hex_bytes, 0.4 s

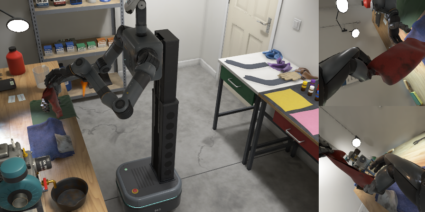R -614 1150 1707, 64 2 -77, -77 -1 -64, 55, tips 17 11 124, 27 82 125, 6 82 124, -16 82 121. L -582 972 1621, -61 52 -59, 69 -1 -72, 0, tips 16 -44 121, 24 -57 125, 6 -55 124, -13 -49 121. Base. Camera 1366, 1 56 83, 100 -2 0

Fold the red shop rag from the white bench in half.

80581C91C8568047FB6CF800800800800800800800800800800800800800800800800800800FFF800800800800800800800800800800800800800800800
